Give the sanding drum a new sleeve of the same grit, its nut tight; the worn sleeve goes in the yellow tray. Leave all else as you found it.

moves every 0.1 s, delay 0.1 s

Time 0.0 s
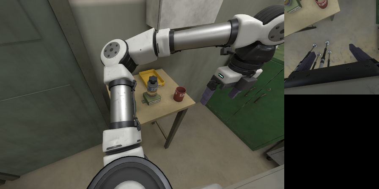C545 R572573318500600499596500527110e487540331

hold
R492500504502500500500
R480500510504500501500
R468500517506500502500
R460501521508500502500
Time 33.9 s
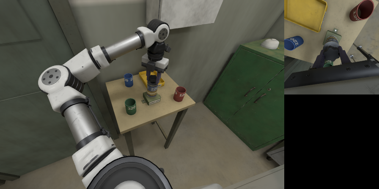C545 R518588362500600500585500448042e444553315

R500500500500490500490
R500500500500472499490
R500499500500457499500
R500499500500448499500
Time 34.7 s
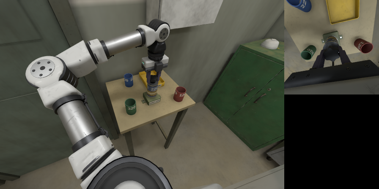C545 R518588362499600499581501558042e445542311

R500498501501443498500e498496496
R500498501502443499500e497501498
R500498501502443499500e497502499
R500498501502443499500e498501499
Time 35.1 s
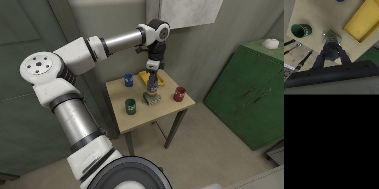C545 R518588362499600499511501599042e445541310

R499498501502444499500e498501498
R499498501502444499500e498501498
R499497501502443499500e498501499
R499497500502443500500
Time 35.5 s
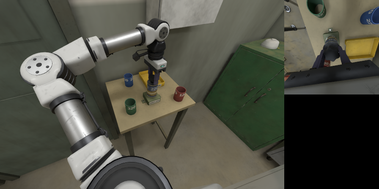C545 R518588362500600498434501576042e444541310

R499497500502443500500e499498498
R499497500502443500500e499499498
R499497500502443500500e499502500
R499497500502443500500e500497499
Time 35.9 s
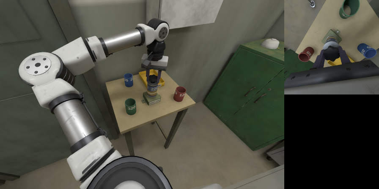C545 R518588362501600499400501502042e444541310

R499497500501444500500e500500500
R499496500501444500500e501497499
R499496500501443500500e500501500
R500496500501443500500e501497499
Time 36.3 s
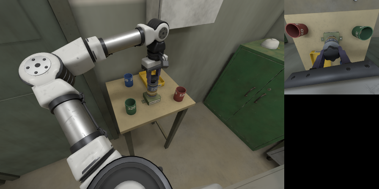C545 R517588362500600499431500428042e444541310

R500496500501446500500e500501501
R500497500501450500500e500498499
R500500500500463500500
R500500500499482500500
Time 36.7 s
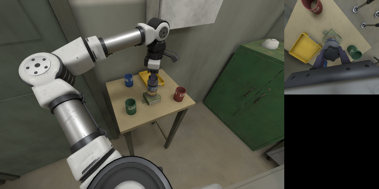C545 R517587362500600500493500400042e445539310

hold
R500500500500500500500
hold
R500494500
R500486499
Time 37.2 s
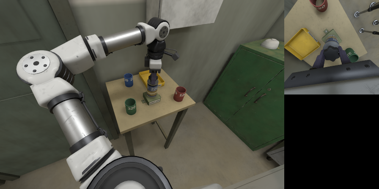C545 R517587362500600500498500400042e445539309

R496480500500509500500
R488479501500524500500
R480487502500537500500
R475499502500547500500e485522499
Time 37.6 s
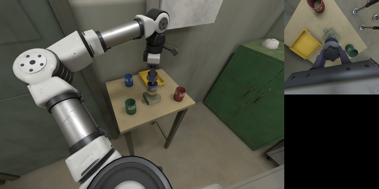C545 R514579362500600500475500403042e443539308

R473507503500552501500e483528499
R473510503500553501500e484516492
R473510502500553501500e485507487
R473509502500554501500e486501485
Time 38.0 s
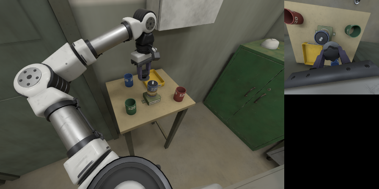C545 R503582363500600500416500446042e436547305

R473511503500554501500e486506487
R473513503500553501500e487504486
R473518502500553501500e486510486
R473525502500553500500e486509485
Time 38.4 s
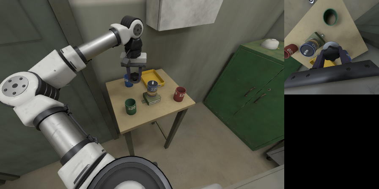C545 R491588364500600500402500522042e430550299

R477535502499545500500e487516489
R483544502500532501500e489523494
R491549501500518501500e491527497
R497549501500507500500
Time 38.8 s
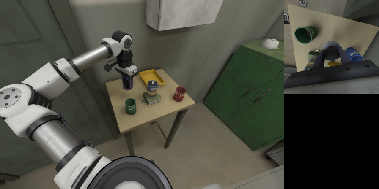C545 R483604365500600500430500571042e425559296

R499541500
R500528500
R500516500
R500510500
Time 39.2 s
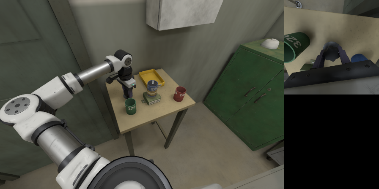C545 R483619365500600500432500573042e424565296

R500506500
hold
R500502500
hold
hold
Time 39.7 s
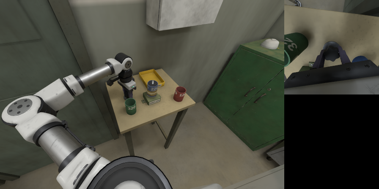C545 R483621365500600500432500573042e424566296

R500503500500501500520
hold
hold
hold
hold
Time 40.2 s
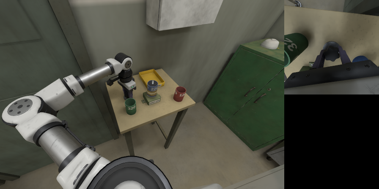C545 R483621365500600500433501574057e424566296

hold
R500492500
R500480500
R503467500501506500518
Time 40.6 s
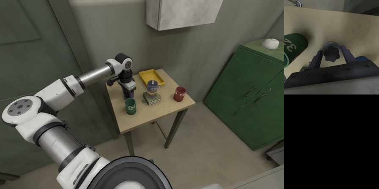C545 R483619365500600500433500574062e424564296

R509458500503516500500
R515458500506529501500
R522464499508542503500
R526472499509550505500
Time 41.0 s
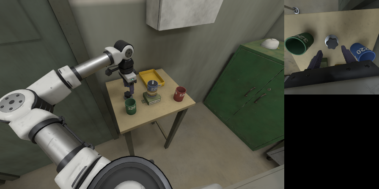C545 R487603365500600506458494591073e426557296

R528480500509552506500
R528485500509552507500
R527487500510552509500
R527487500510552511500
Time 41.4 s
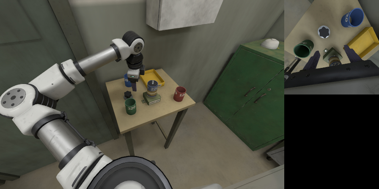C545 R499594365501598520533481592080e429556300

R527487500510551513500e509498511
R528487500510550515500e510497512
R527487500511549517500e510495511
R525489500510545517500
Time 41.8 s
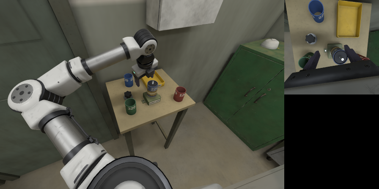C545 R510589365502594534590484541080e433555304

R520490500508537515500
R514493500505525510500
R506497500503511505500
hold
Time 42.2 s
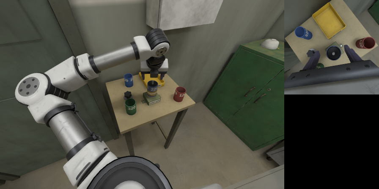C545 R518585365503591542600500495080e435553307

R500500500500500500500
hold
hold
hold
R500514500500500500488
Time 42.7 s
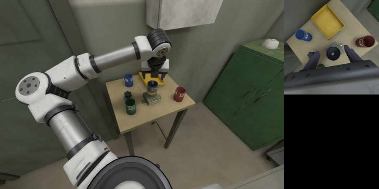C545 R518585365502591542600500494080e435553307

R501528499
R500533499
R500529500
R500518500
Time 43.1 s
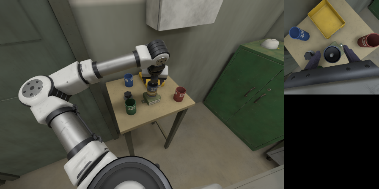C545 R518596365502591542600500494068e434558307

hold
hold
R500500499500500499460
R500500500500500500460
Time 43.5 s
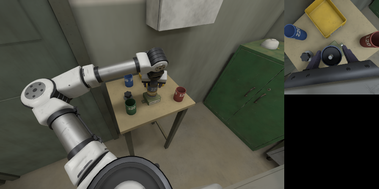C545 R518599365502590542600500494061e433559307

R500500500500500500460
R500500500500500500490
R500500500500500500490
R500500500499500500490
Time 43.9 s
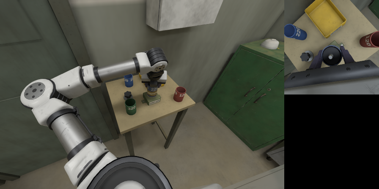C545 R518599365503590543600500494055e433559307

hold
R500500500500500500500
hold
hold
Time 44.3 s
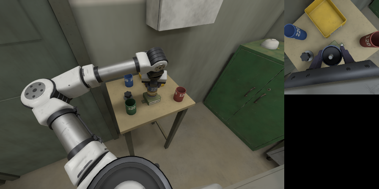C545 R518599365503591542600500494055e433559307

hold
R500487500
R500473500e503490500
R500463499e505486500
R500461500
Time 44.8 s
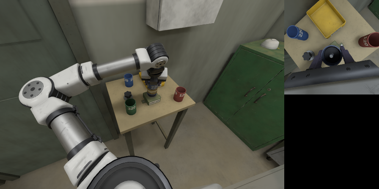C545 R518591365503591542600500494055e435555307

R501458500
R501459503500501500500
R502467518500504500500
R504479534500508500500
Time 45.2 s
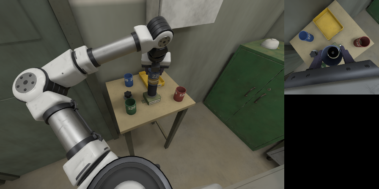C545 R518574366503591542600500493055e438547307

R505500543500510500500
R505518545500511500500
R504531543501510500500
R504537540501509500500
